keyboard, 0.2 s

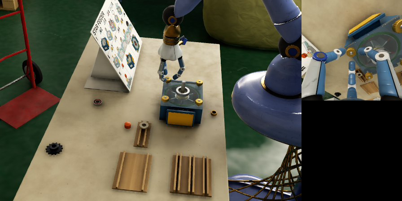R 103 867 1281, 0 100 0, 38 0 -93, 35, tips 0 -26 147, 22 12 146, -22 13 146. Base. Camera 980, 3 61 79, 100 -4 0

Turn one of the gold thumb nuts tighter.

> d1 f1
